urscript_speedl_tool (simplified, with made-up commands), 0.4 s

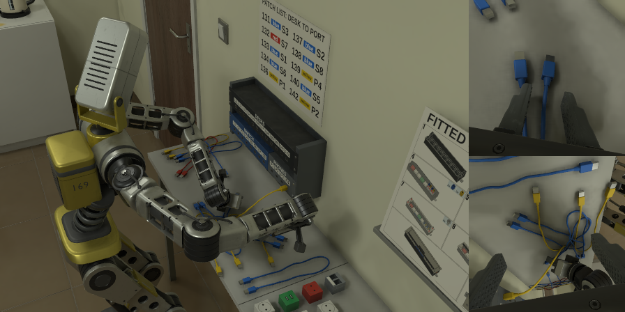R 124 1060 1132, -23 85 48, -90 0 -43, 100. L -12 1225 1467, 26 68 69, 93 0 -36, 36. Base. Camera 1245, 0 57 82, 100 0 0

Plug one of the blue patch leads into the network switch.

right: speedl(in_tool([0.000, 0.000, 0.000, 0.00, 0.00, 0.00]), a=5)
right: rq_move(23)
left: speedl(in_tool([0.033, 0.000, 0.038, 0.01, 0.00, 0.01]), a=5)
left: rq_move(198)
set_base([0.000, 0.000, 0.000])
